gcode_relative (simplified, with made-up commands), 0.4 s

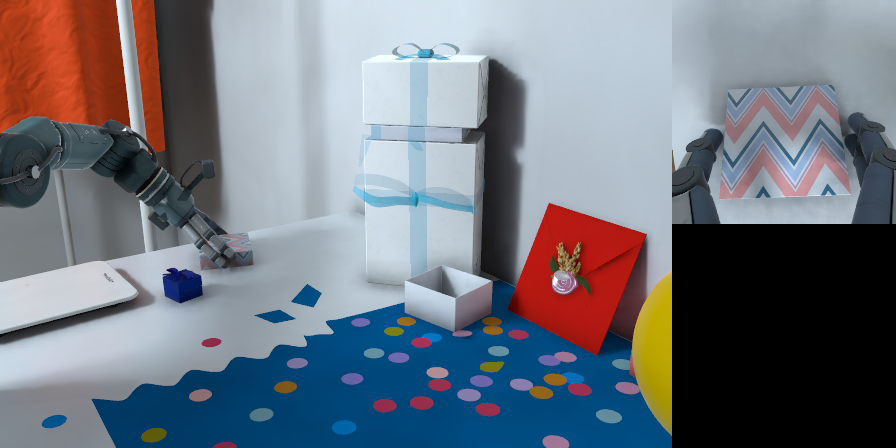R 593 400 24, 64 -22 -74, -33 -95 0, 99, tips 0 -57 123, 10 56 124, -10 56 124. Camera 201 -658 424, 47 82 -32, 86 -50 -3

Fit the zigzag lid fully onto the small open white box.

G91 G1 X0.9 Y0.2 Z-0.9 A0.0 B0.0 C0.0 S101.3
M100 (thumb) 0.0 -3.7 -1.6
M100 (index) 0.0 3.9 -1.6
M100 (middle) 0.0 3.9 -1.6
